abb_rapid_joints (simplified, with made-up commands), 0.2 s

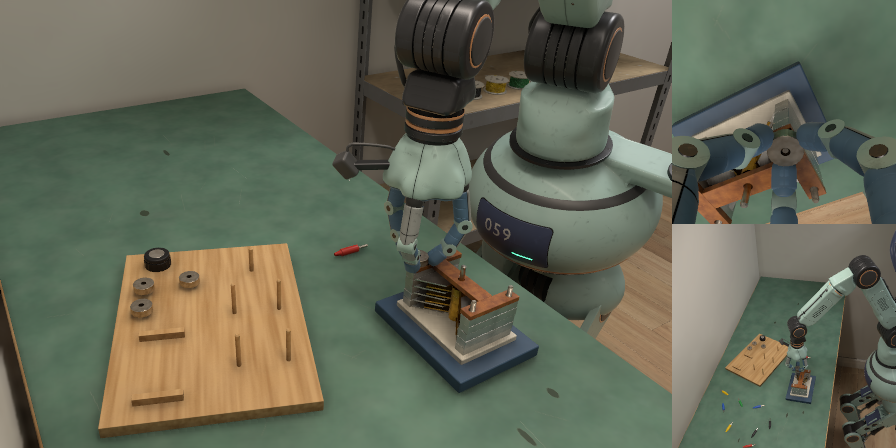R joints -12 14 114 -3 43 171, 404 86 98, 0 0 -100, -92 -39 0, 19, tips 0 -17 146, 16 9 147, -16 9 147. Torso joints 223. Base. Camera 890 457 497, -59 -62 -52, -74 67 3
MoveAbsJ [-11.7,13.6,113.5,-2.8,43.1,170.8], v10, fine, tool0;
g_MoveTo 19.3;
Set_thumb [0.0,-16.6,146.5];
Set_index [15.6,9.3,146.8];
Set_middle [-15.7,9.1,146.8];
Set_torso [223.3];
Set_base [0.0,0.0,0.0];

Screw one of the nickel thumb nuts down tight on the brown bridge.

MoveAbsJ [-11.7,13.5,113.5,-2.8,43.2,169.8], v10, fine, tool0;
g_MoveTo 4.3;
Set_thumb [0.0,-11.3,144.3];
Set_index [7.6,7.3,143.7];
Set_middle [-8.7,3.2,142.8];
Set_base [-0.1,0.2,0.0];
